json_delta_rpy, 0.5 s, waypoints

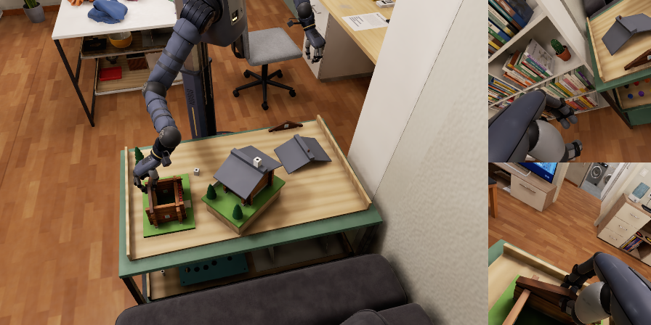R 124 -750 155, 10 -17 -98, -81 -58 2, 7, tips 14 35 124, 23 57 125, 6 57 125, -10 43 56, -22 42 51. L 419 220 217, 0 0 -100, -86 51 0, 24, tips 15 -27 124, 24 -66 125, 6 -66 125, -10 -40 66, -21 -39 60. Base. Camera 761 -1305 1144, -28 61 -74, 91 42 -1

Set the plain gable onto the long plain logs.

{"right": {"position": {"x": 0.0, "y": -0.2, "z": -7.8}, "grip": 0.00, "thumb": {"thumb_x": 1.5, "thumb_y": 14.3, "thumb_z": -4.4}, "index": {"index_x": -1.4, "index_y": -8.3, "index_z": -3.0}, "middle": {"middle_x": -0.2, "middle_y": -7.2, "middle_z": -3.2}, "ring": {"ring_x": -0.1, "ring_y": 0.2, "ring_z": -0.1}, "little": {"little_x": 1.3, "little_y": -1.8, "little_z": 1.4}}, "left": {"position": {"x": -0.2, "y": 0.1, "z": 0.3}, "rotation": {"roll": 0.1, "pitch": 0.0, "yaw": -0.1}, "thumb": {"thumb_x": 0.1, "thumb_y": -0.2, "thumb_z": 0.0}, "ring": {"ring_x": 0.0, "ring_y": 0.0, "ring_z": -0.2}, "little": {"little_x": 0.6, "little_y": -0.1, "little_z": -0.6}}, "base": {"forward": 0.1, "left": -0.1, "turn_left": 0.0}}
